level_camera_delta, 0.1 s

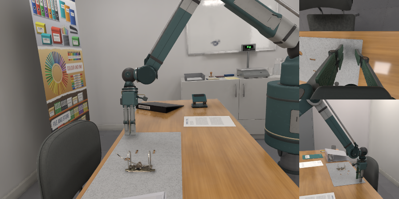R -126 401 1123, -3 98 -20, 13 21 97, 45. Camera 434, -1 20 98, 100 6 0

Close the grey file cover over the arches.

R497504501500499500500
